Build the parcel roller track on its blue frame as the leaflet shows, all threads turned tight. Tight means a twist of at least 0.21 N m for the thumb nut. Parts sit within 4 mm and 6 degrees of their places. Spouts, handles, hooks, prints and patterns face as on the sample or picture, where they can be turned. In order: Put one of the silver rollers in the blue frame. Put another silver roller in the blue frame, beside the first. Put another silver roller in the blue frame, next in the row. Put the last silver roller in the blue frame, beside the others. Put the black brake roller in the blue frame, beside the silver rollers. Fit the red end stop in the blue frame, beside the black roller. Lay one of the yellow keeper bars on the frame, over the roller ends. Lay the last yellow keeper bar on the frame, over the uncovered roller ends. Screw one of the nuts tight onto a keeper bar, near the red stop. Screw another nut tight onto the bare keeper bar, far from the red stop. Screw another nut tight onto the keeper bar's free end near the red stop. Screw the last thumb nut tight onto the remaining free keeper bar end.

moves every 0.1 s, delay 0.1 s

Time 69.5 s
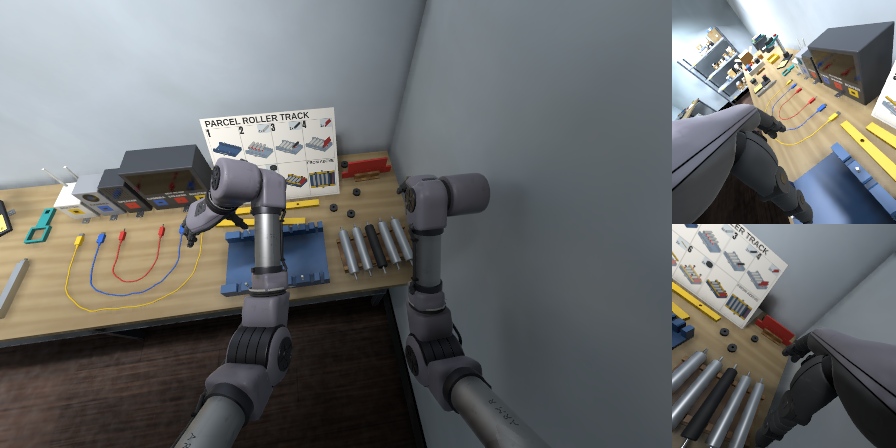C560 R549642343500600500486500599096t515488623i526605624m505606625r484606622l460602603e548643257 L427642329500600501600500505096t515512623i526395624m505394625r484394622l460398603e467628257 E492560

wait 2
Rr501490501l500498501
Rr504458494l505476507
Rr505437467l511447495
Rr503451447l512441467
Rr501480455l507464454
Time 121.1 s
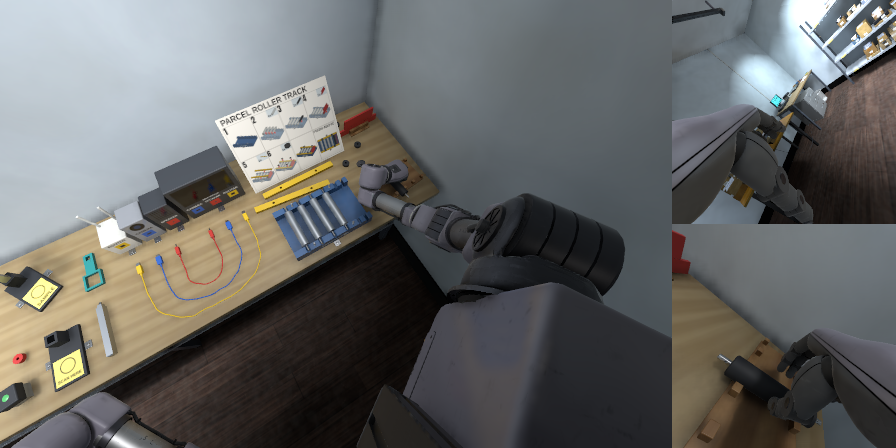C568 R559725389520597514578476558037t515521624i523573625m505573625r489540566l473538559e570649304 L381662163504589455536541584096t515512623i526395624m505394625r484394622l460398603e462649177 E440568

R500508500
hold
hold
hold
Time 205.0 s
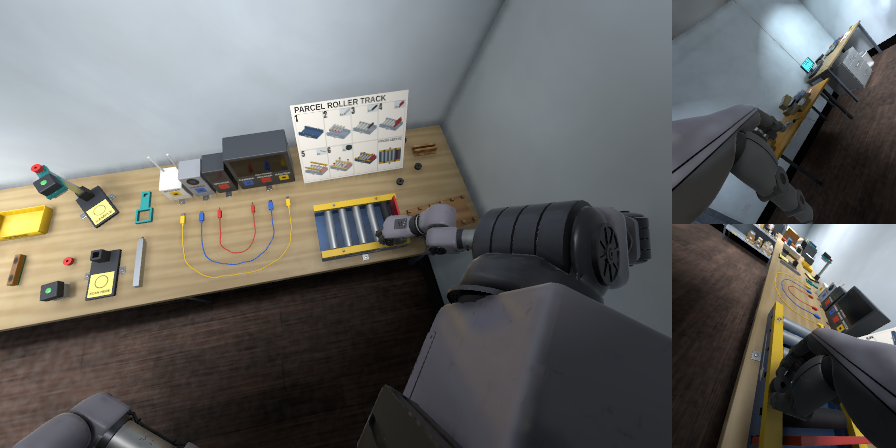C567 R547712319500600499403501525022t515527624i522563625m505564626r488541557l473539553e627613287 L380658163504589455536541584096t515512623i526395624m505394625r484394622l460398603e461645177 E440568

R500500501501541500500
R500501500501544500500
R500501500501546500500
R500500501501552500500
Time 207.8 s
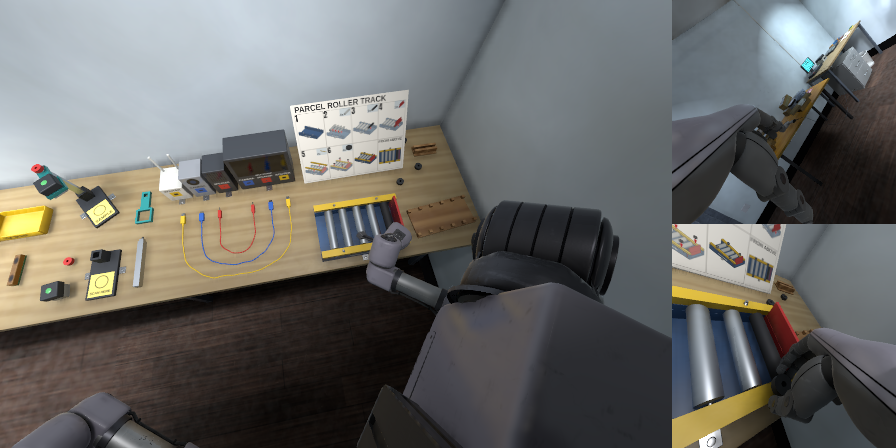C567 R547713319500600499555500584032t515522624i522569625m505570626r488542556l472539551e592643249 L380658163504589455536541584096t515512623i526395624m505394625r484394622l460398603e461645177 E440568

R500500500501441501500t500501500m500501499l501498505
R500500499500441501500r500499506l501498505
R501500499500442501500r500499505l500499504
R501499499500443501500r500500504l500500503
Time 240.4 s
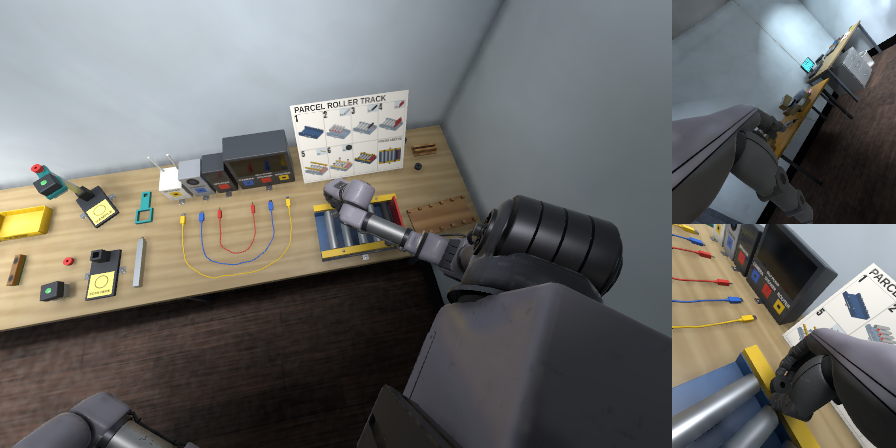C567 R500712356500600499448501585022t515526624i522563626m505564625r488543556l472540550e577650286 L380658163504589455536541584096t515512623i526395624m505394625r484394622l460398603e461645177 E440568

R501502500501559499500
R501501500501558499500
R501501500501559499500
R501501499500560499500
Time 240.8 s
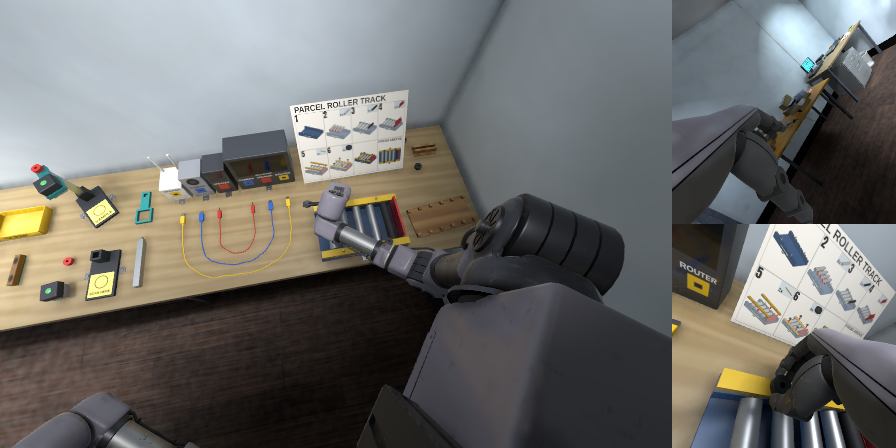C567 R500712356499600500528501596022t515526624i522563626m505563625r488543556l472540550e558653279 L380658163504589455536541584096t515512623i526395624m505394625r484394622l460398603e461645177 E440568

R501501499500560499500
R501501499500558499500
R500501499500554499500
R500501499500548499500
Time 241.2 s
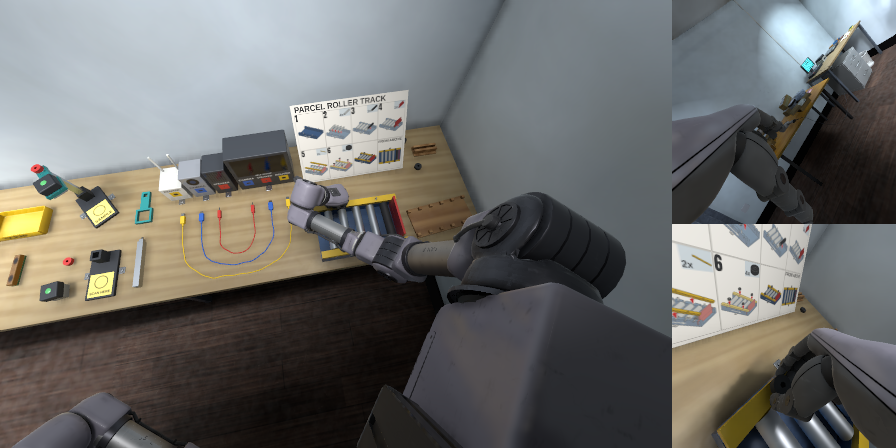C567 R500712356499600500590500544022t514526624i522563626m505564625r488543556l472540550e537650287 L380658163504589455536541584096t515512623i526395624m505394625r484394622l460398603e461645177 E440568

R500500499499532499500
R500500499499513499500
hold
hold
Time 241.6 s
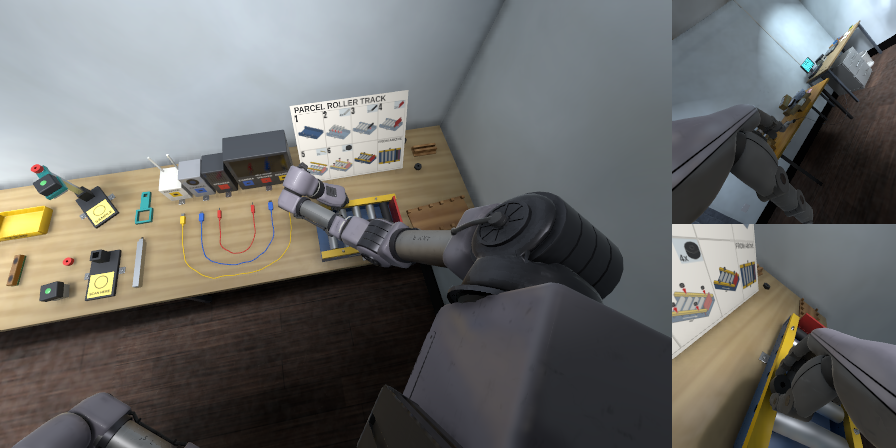C567 R500712356501600500600499508022t515526624i522563626m505564625r488543556l472540550e528645295 L380658163504589455536541584096t515512623i526395624m505394625r484394622l460398603e461645177 E440568

R500501500500498500500t500510498i500495498m500496498
R499501500500495500500t500504499i500498499m500498499
R499501500500492500500t500499500i500501500m500501500
R500501500500488500500
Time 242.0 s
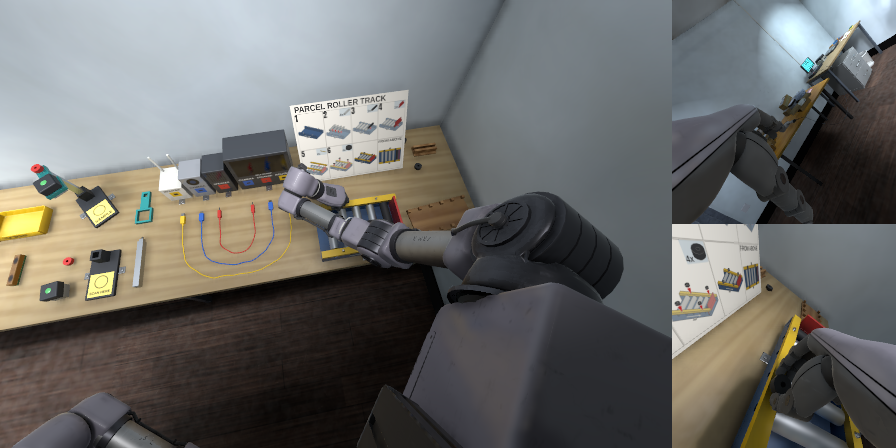C567 R500712356501600500599499513023t514526624i522564625m505564625r488543556l472540550e528645295 L380658163504589455536541584096t515512623i526395624m505394625r484394622l460398603e461645177 E440568

R500501500500479500500t500499500m500501500
R499501500500468501500t500499500i500501500m500501500
R499501499500456501500t500498500i500502500m500502500
R500500499500447500500t500496500i500504500m500504500
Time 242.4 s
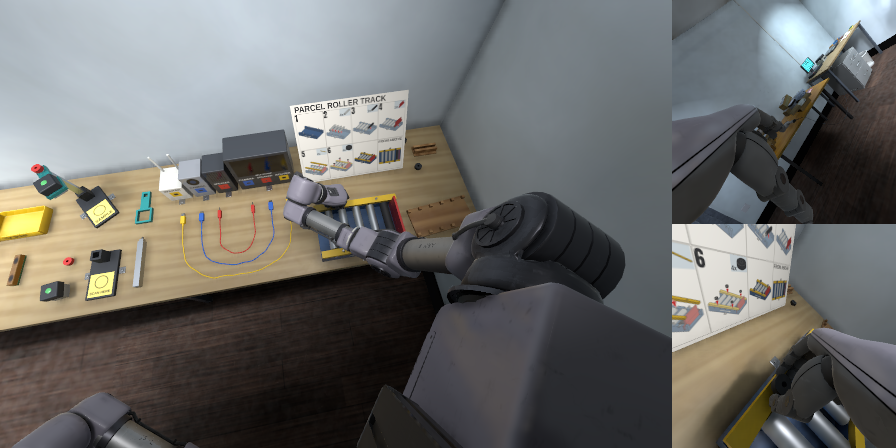C567 R500713356500600500588500547027t515524624i522566626m505566626r488543556l472540550e533648290 L380658163504589455536541584096t515512623i526395624m505394625r484394622l460398603e461645177 E440568

R500500499500443500500t500497500
R500500500500442501500t500499500r500500501l500500501
R500500500500442501500t500501500i500503500m500502500r500499505l500499504
R500500500500441501500i500502500m500501500r500497506l501497505
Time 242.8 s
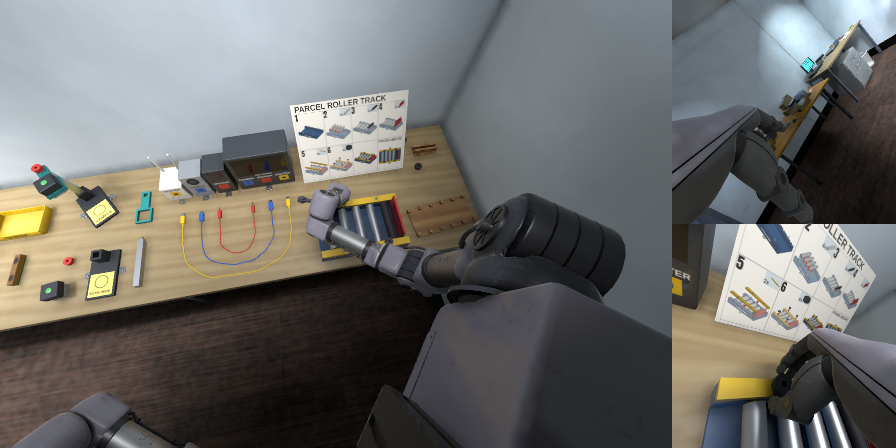C567 R500713356501600499526500597033t515522624i522569626m505570626r488542556l472540551e552653280 L380658163504589455536541584096t515512623i526395624m505394625r484394622l460398603e461645177 E440568

R500500500500443501500r500498507l501498506
R501500500500443501500r500499505
R501500499499442501500l500500503
R501499500499443502500r500500502l500500502
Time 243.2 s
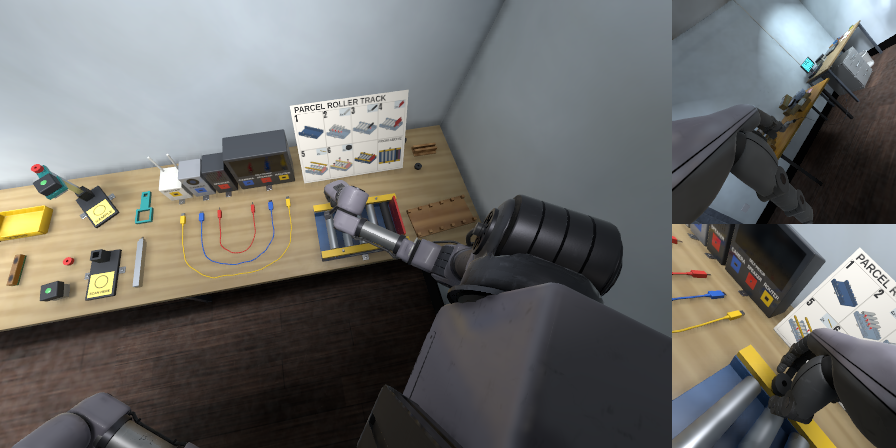C567 R500713355502600500446501584033t515523624i523571626m505571626r489540565l473538558e572651282 L380658163504589455536541584096t515512623i526395624m505394625r484394622l460398603e460645177 E440568

R500499500499443502500
R501499501499445501500
R500499500498445500500
R500498500498445501500
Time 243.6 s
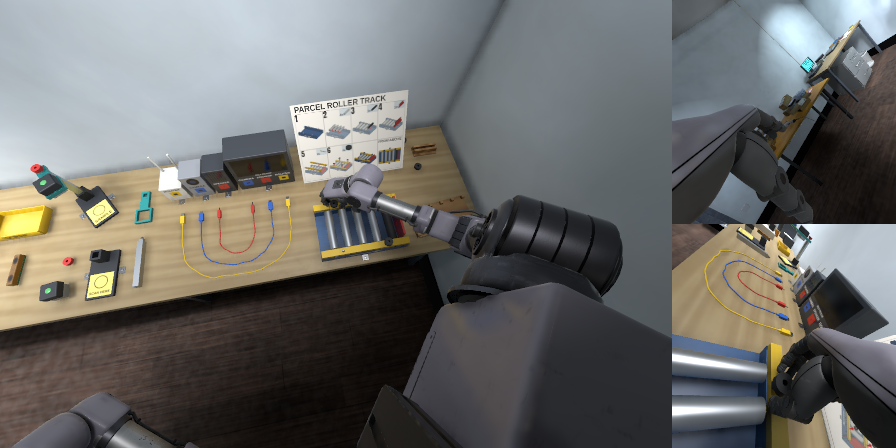C567 R500713355502600501402501519033t515523624i523571626m505571626r489540566l473538559e583644298 L380658163504589455536541584096t515512623i526395624m505394625r484394622l460398603e460645177 E440568

R500498501498443501500
R501498501498443501500
R500498500498443500500
R499498500498442500500
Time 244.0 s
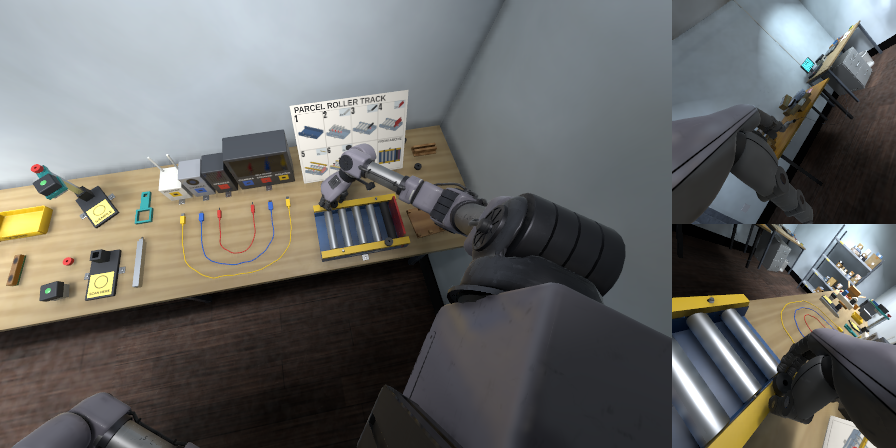C567 R501713355500600502419501442033t515523624i523571626m505571626r489540566l473538559e572639314 L380658163504589455536541584096t515512623i526395624m505394625r484394622l460398603e461645177 E440568

R499498500498442499500
R500498501498443499500
R500498500499446499500
R499498499499453498500
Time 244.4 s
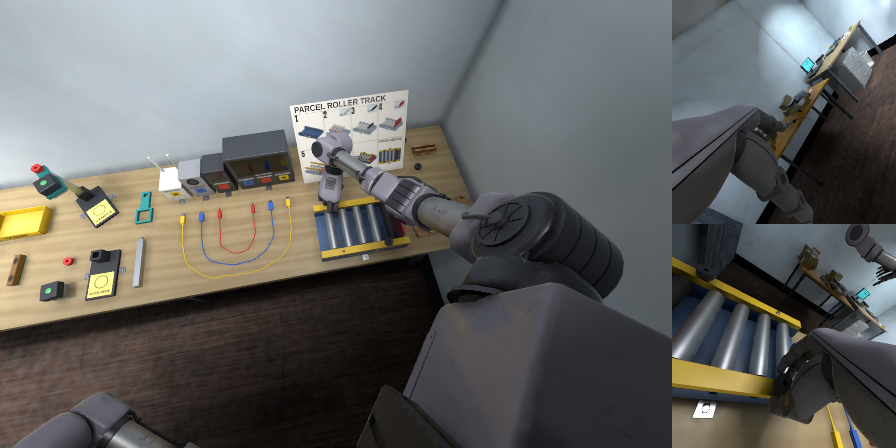C567 R501713356499600501488500401033t515523624i523571626m505571626r489540566l473538559e545637318 L380658163504589455536541584096t515512623i526395624m505394625r484394622l460398603e461645177 E440568

R500498499499470498500
R499498500499487498500
R501499501
hold
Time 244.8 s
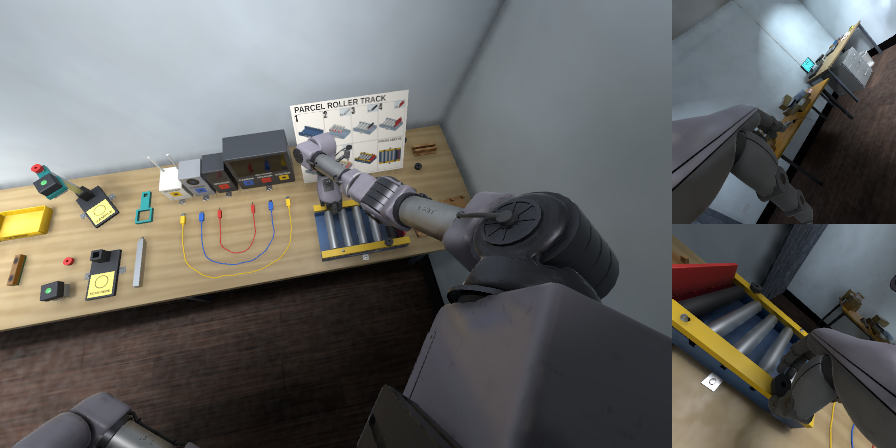C567 R501713356500600500524500403033t515523624i523571626m505571626r489540566l473538559e530634317 L380658163504589455536541584096t515512623i526395624m505394625r484394622l460398603e461645177 E440568

hold
hold
R500500500500503500500t500501501i500496500m500497500
R500500500500505500500t500504501i499494500m500494500
R500500500500508500500i499494500
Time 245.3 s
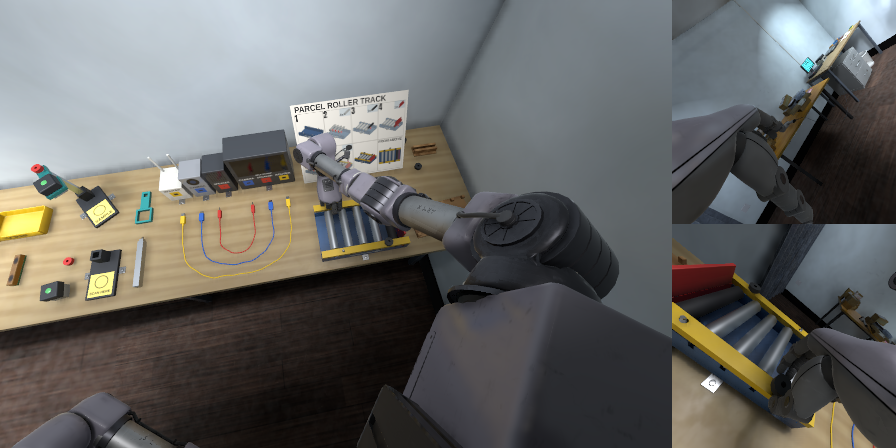C567 R501713356501600500521500402031t515523624i522569626m505569626r489540566l473538559e530634317 L380658163504589455536541584096t515512623i526395624m505394625r484394622l460398603e461645177 E440568

R500499500500512500500t500506500i499493500m500494500
R501500499500522500500t500501500i499493500m500494500
R500500499501532500500t501504499i500497499m500498499
R500500500501544500500t501509498i500497498m500497498r500500499l500500499
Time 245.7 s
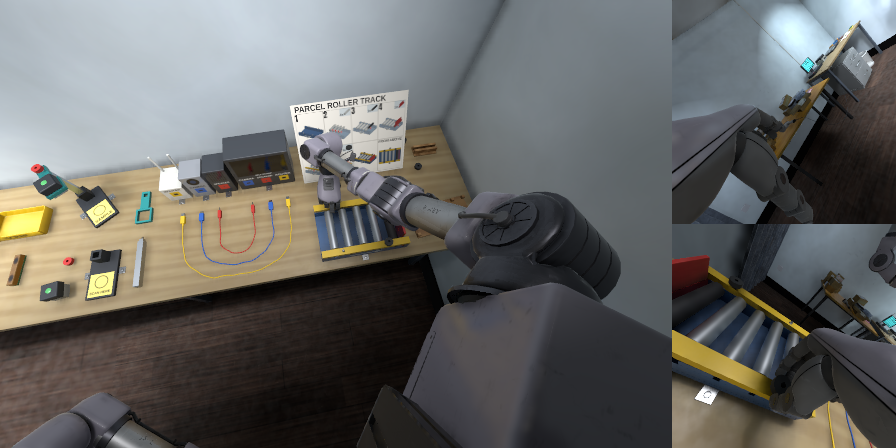C567 R501712355501600500497500400023t514525625i522563626m505564626r489540566l473538559e536636318 L380658163504589455536541584096t515512623i526395624m505394625r484394622l460398603e461645177 E440568

R500500501500553501500t502514496i500496498m500496497r500500497l500500497
R500500500500558501500t502514496i500494498m500494497
R500500500500558501500t502512497r500500497l500500498
R499500500500558501500r500500497l500500498
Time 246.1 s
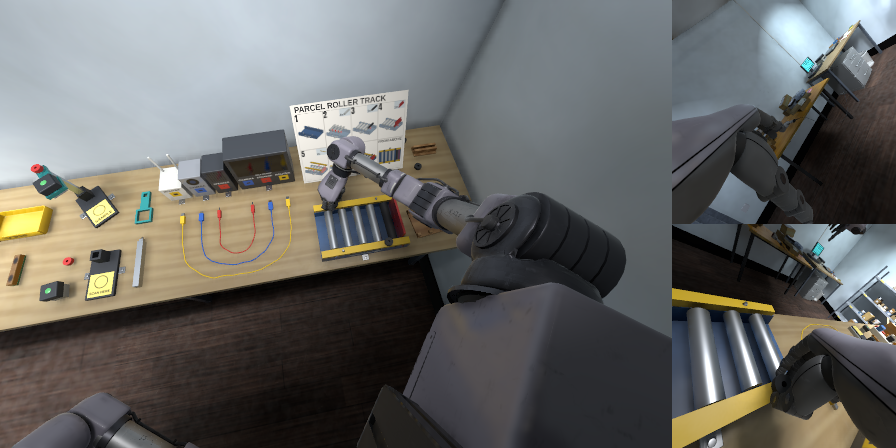C567 R500713355502600500430501429022t515528624i522564625m505565625r489540563l473538557e560639317 L380658163504589455536541584096t515512623i526395624m505394625r484394622l460398603e460645177 E440568

R499500500501559501500l500500498
R499500500501557501500t501511497r500500497l500500498
R500500500501555501500
R500500501501556500500r500501497l500501498
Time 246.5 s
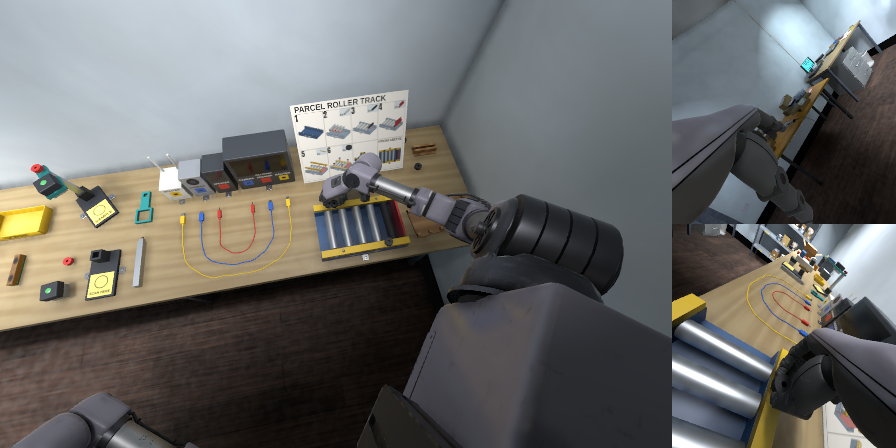C567 R500713355501600499400501503022t515528624i522564625m505565625r489540560l473538554e580641308 L380658163504589455536541584096t515512623i526395624m505394625r484394622l460398603e460645177 E440568

R499499501501556500500
R499499501502557500500
R500500501502557499500r500501499l500501498
R500499501502558499500
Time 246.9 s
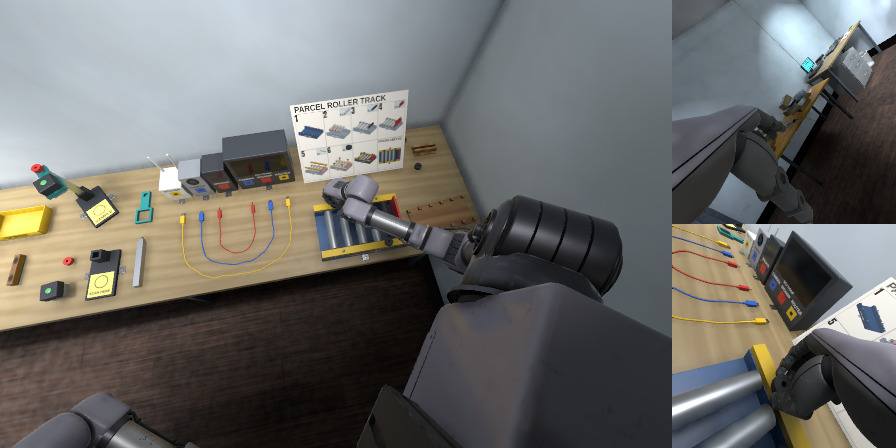C567 R500712355500600498433501574022t515528624i522564625m505565625r488541557l473539552e579648289 L380658163504589455536541584096t515512623i526395624m505394625r484394622l460398603e461645177 E440568

R500499501502558499500
R500499501501559499500r500501499l500501500
R500499501501559498500
R501499501501558498500
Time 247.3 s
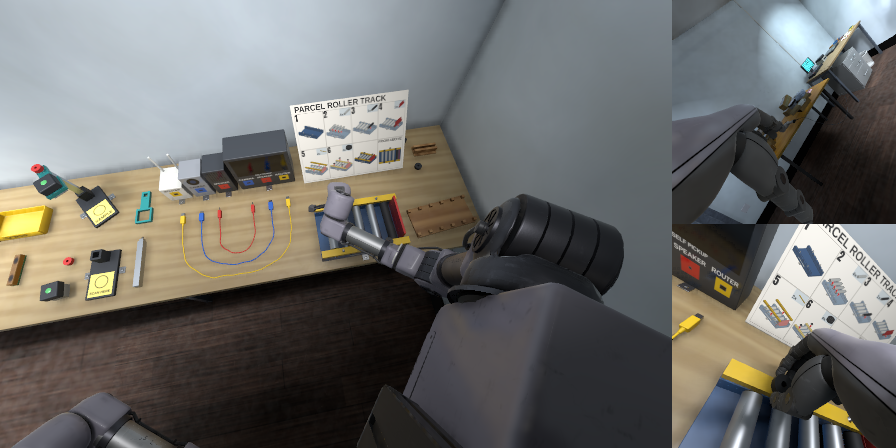C567 R500713356499600499510501599022t515528624i522564625m505565625r488542556l472540551e562653279 L380658163504589455536541584096t515512623i526395624m505394625r484394622l460398603e461645177 E440568

R501499501501558498500
R501498501500559498500
R501498500500557499500
R501498500500552499500
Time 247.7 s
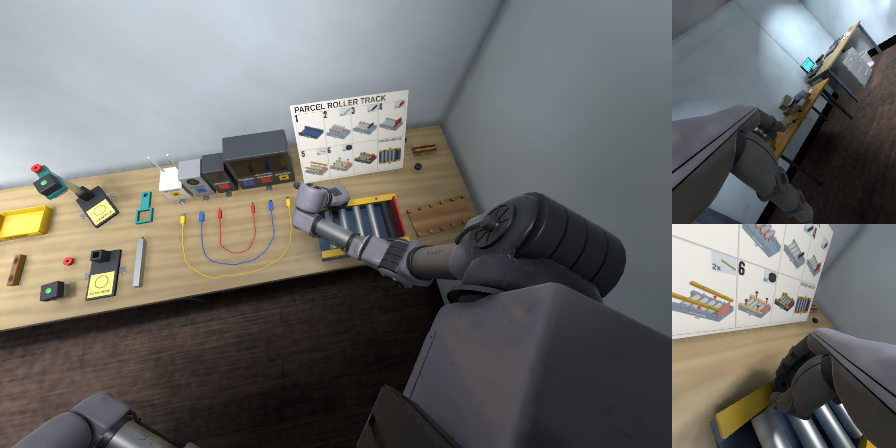C567 R500713356499600500581501559022t515527624i522563625m505565625r488543556l472540551e541651285 L380658163504589455536541584096t515512623i526395624m505394625r484394622l460398603e461645177 E440568

R501498500500547499500
R501498500499531499500
R500498500499513499500
hold
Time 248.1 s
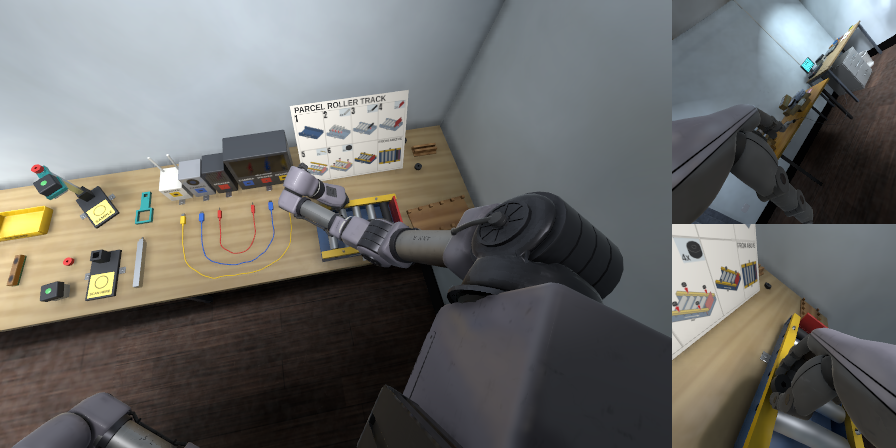C567 R500713356500600500600500508022t515527624i522563625m505565625r488543556l472540551e528645295 L380658163504589455536541584096t515512623i526395624m505394625r484394622l460398603e461645177 E440568

R500498500500500500500
hold
Rt501510498i500495499m500495499
R500498500500498500500t500504499i500498499m500498499
R500498500500495500500t500500499i500501500m500500499
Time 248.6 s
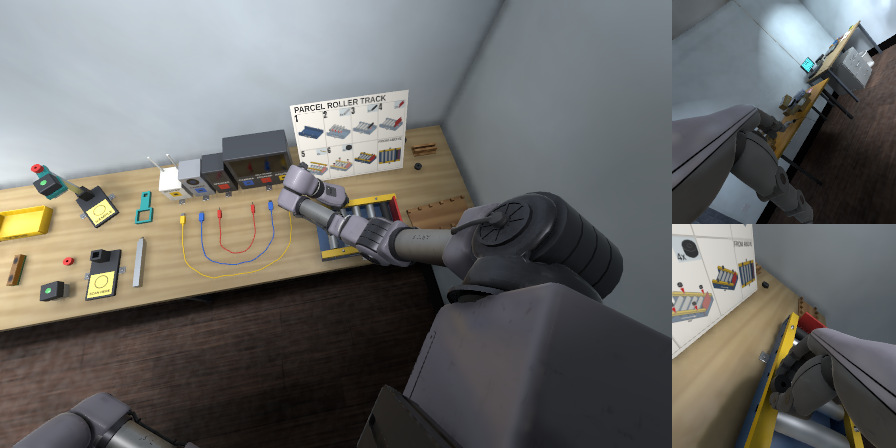C567 R500713356500600500600500507022t515527624i522563626m505565626r488543556l472540551e527645296 L380658163504589455536541584096t515512623i526395624m505394625r484394622l460398603e461645177 E440568

R500499500500492500500t500499500m500501500
R500499500500489500500i500501500m500501500
R500500499500480500500t500499500i500501500m500501500
R499501499500470500500t500498500i500502500m500503500
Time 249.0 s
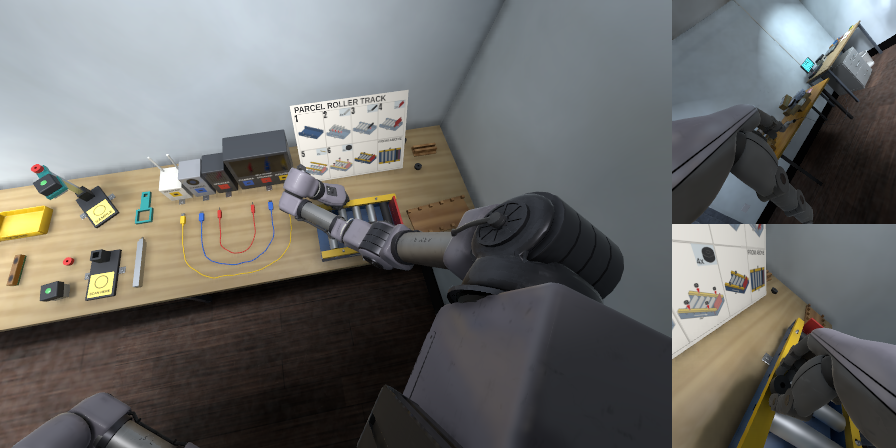C567 R500712356501600500598499521025t515525624i522565625m505566625r488543556l472540551e529646294 L380658163504589455536541584096t515512623i526395624m505394625r484394622l460398603e461645177 E440568

R500501499500458500500t500496500i500504500m500504500
R499501500500449501500
R500501499500444501500t500499500i500504500m500502500r500499502l500499502
R500500499500442501500t500501500r500499505l501498505
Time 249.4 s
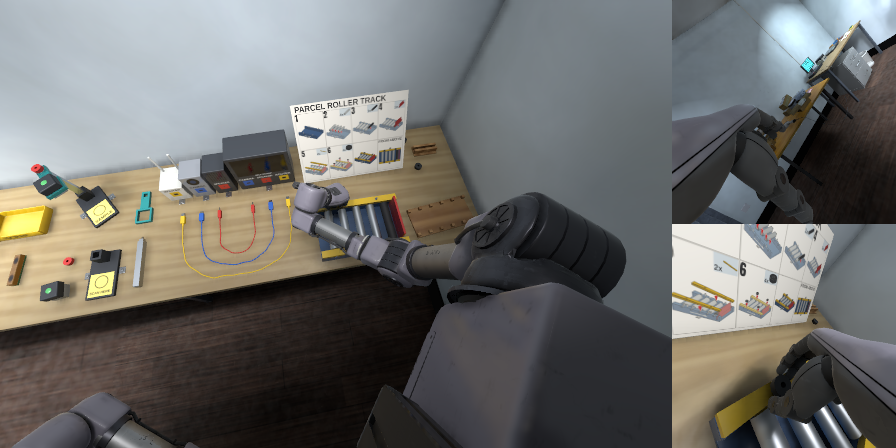C567 R500712356500600499567500575033t515522624i522569625m505570625r488543556l472540551e541651285 L380658163504589455536541584096t515512623i526395624m505394625r484394622l460398603e461645177 E440568

R500500500500442501500r500499505l501498506
R500500500500442501500r500499506l500499505
R500500499500443501500r500499505l500499503
R500500499500441501500r500499504
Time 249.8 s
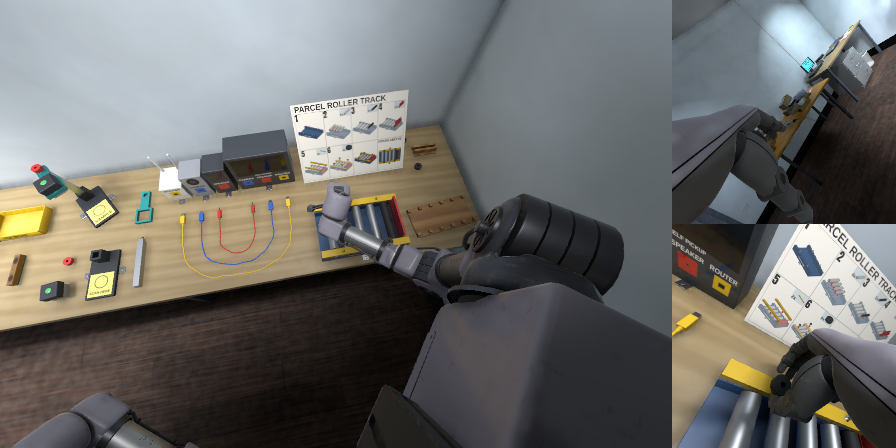C567 R499712356501600499489501599033t515523624i523571626m505570625r489541563l473538558e561653279 L380658163504589455536541584096t515512623i526395624m505394625r484394622l460398603e460645177 E440568

R500499499500442502500l500500501
R501499500499443502500
R501499500499443501500
R500499500499444501500
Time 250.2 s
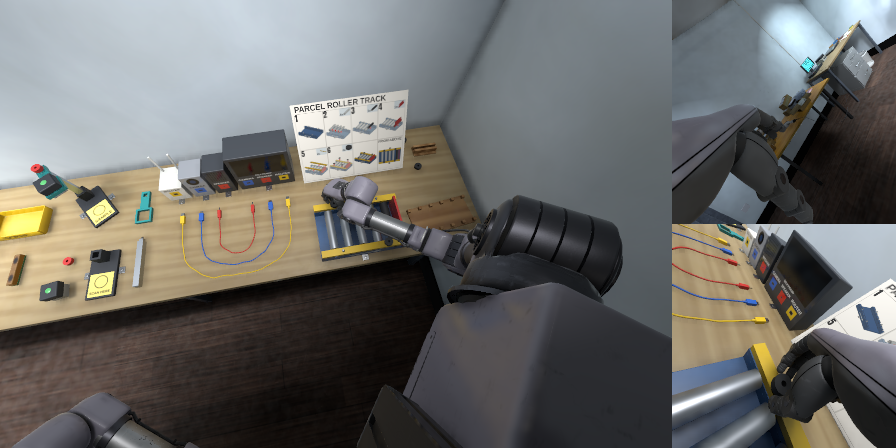C567 R500712355501600500419501559033t515523624i523571626m505570625r489540566l473538559e579648288 L380658163504589455536541584096t515512623i526395624m505394625r484394622l460398603e460645177 E440568

R500499500499445501500
R501499500498444501500
R500498501498444501500
R500498501498443501500
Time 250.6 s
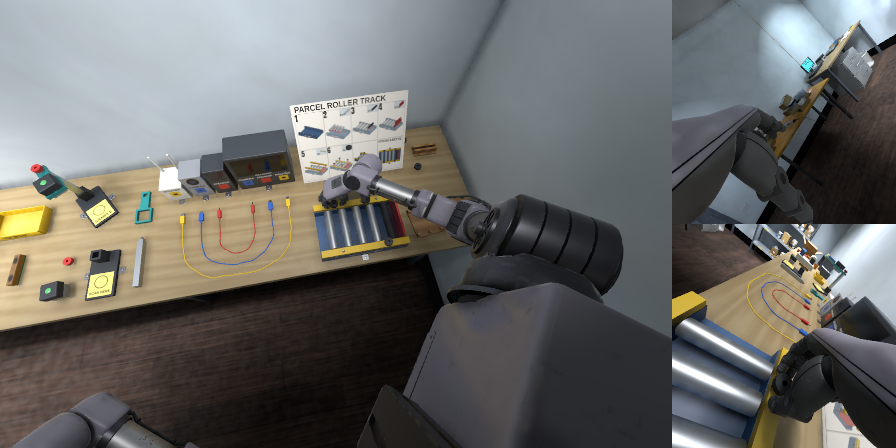C567 R500713355502600501401502484033t515523624i523571626m505570625r489540566l473538559e581641307 L380658163504589455536541584096t515512623i526395624m505394625r484394622l460398603e460645177 E440568

R500498500498442501500
R500498500498441500500
R499498501498441500500
R499499500498441499500
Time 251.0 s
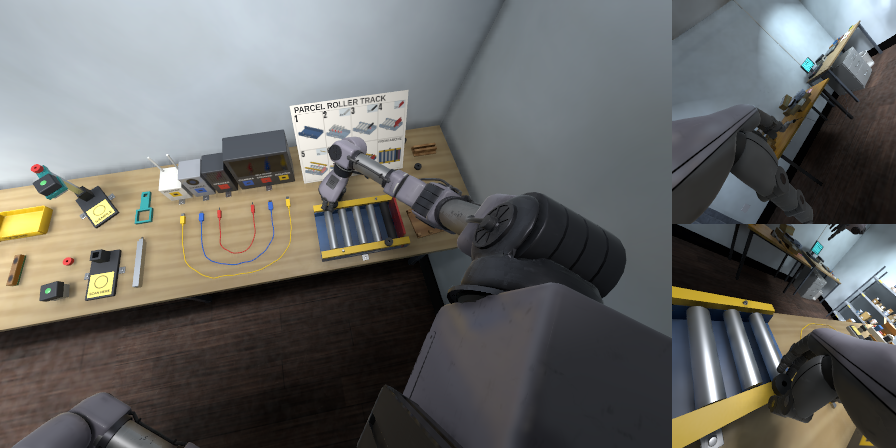C567 R501713356500600501446501416033t515523624i523571626m505570625r489540566l473538559e561639317 L380658163504589455536541584096t515512623i526395624m505394625r484394622l460398603e461645177 E440568

R499499500499446499500
R500498499499450499500
R500498499499465498500
R500499499500483498500
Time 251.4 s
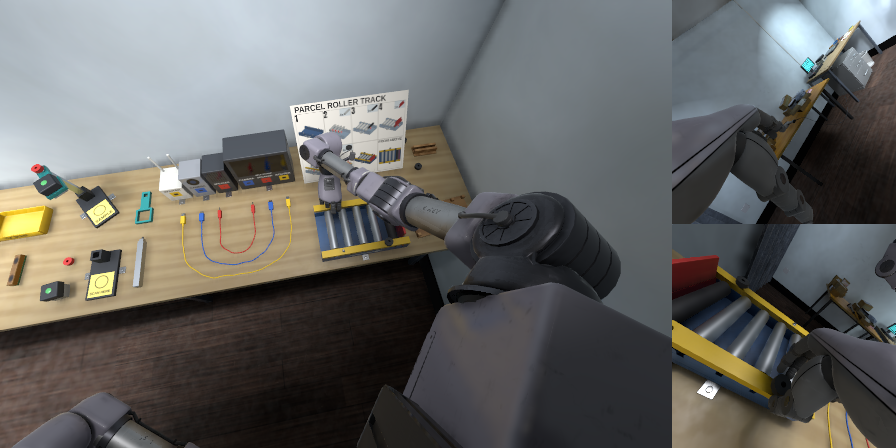C567 R501712356499600500516500401033t515523624i523571626m505570625r489540566l473538559e535636318 L380658163504589455536541584096t515512623i526395624m505394625r484394622l460398603e461645177 E440568

R500499500500496499500
hold
Ri500499500
R499500499500502500500t500504500i500495500m500496500
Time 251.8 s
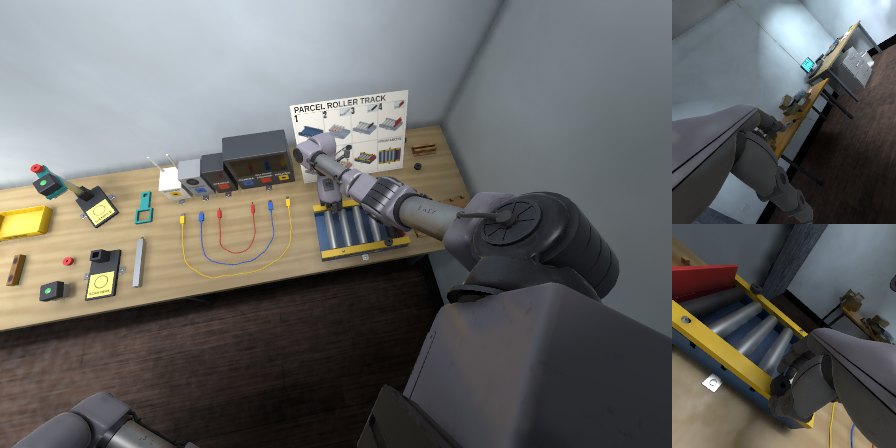C567 R501712356500600500524500403033t515523624i523571626m505570625r489540566l473538559e531635317 L380658163504589455536541584096t515512623i526395624m505394625r484394622l460398603e461645177 E440568

R500501499500504500500t500505500i499494500m500495500
R500501500500507499500t500505500i499494500m500495500
R500500500500510500500t500499500i499494500m500495500
R500500499500517500500i499494500m500495500
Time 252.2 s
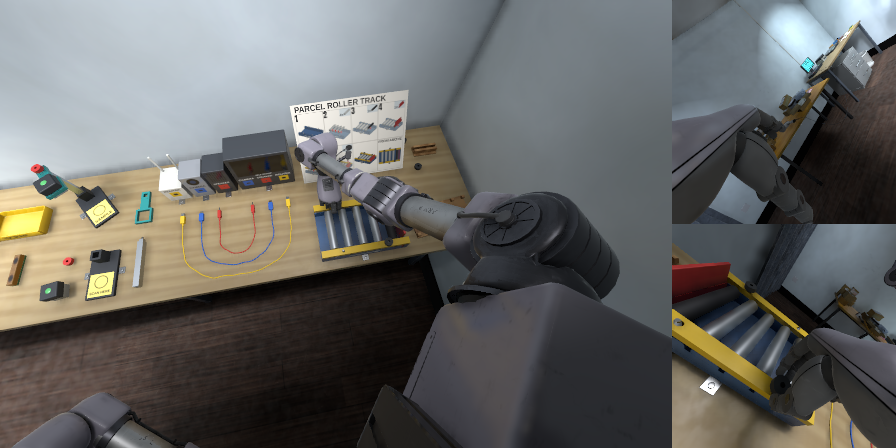C567 R500712356501600500516500401024t515526625i522565626m505565625r489540566l473538559e532635317 L380658163504589455536541584096t515512623i526395624m505394625r484394622l460398603e461645177 E440568

R500500499500527500500t500503499i500498499m500499499
R500500500500539500500t501508499i500497499m500498499
R499500501501550500500t501513497i500496498m500496498r500500497l500500497
R499500500501556501500t501513497i499493498m500494498
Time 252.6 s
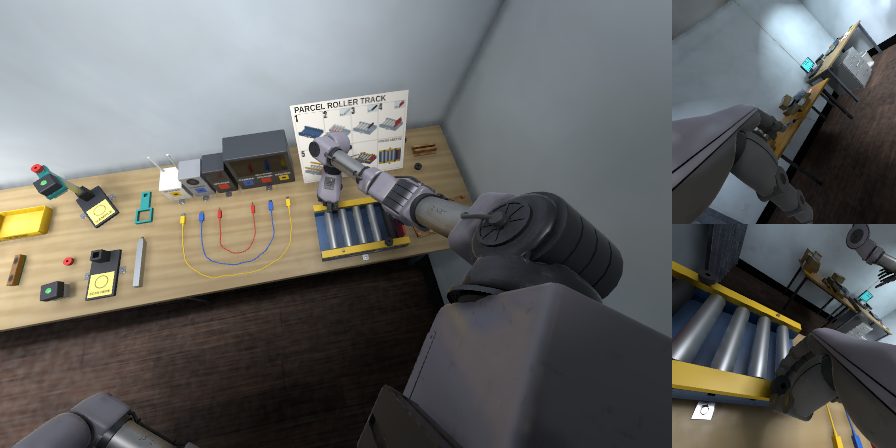C567 R501712355501600500471501404023t515526624i522563626m505565625r489540565l473538559e543637318 L380658163504589455536541584096t515512623i526395624m505394625r484394622l460398603e461645177 E440568

R499500500500558501500t501511498r500500497
R499500500500559501500r500500497l500500498
R499500500501558501500l500500498
R500500500501558501500r500500497l500500498
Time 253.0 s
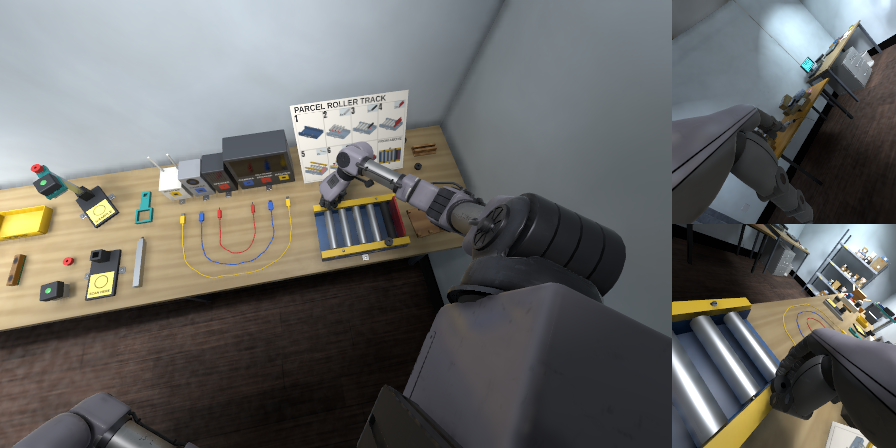C567 R500712355502600500410502456022t514527625i522562625m505564625r489540561l473538556e570639314 L380658163504589455536541584096t515512623i526395624m505394625r484394622l460398603e460645177 E440568

R500500501501557501500
R500500501501555501500t502511497r500501497l500501498
R500500501501555500500
R500500501502557500500
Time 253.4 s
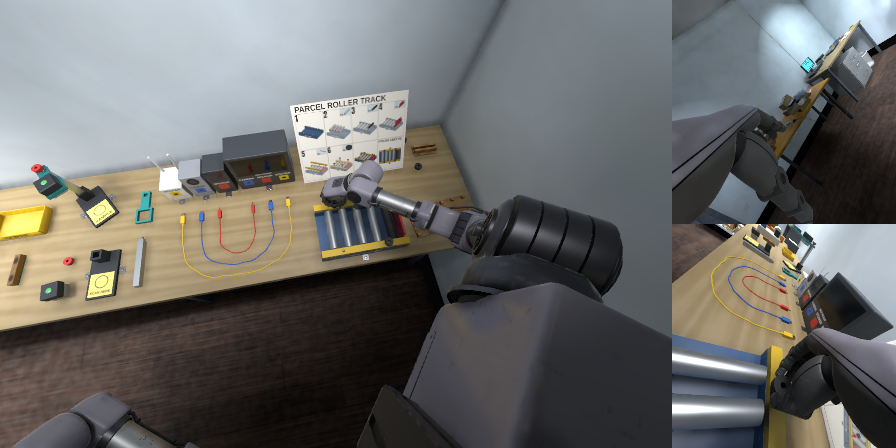C567 R500712355501600499406501534021t515527624i522563626m505565626r488541558l473538553e583643301 L380658163504589455536541584096t515512623i526395624m505394625r484394622l460398603e461645177 E440568

R500500501502558499500m500493497r500501499l500501498
R500500501502558499500
R500500501501558499500
R500500501501559499500r500501499l500501499
